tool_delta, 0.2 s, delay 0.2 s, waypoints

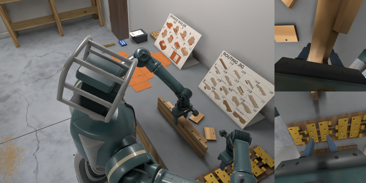R 380 916 455, 1 100 -1, 86 0 51, 40. L 229 1002 778, 0 100 -1, -86 0 -51, 58. Base. Camera 1064, -2 70 72, 100 2 0

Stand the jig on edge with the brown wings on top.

R500500500500501499500 L501499498500500500460 B500500500
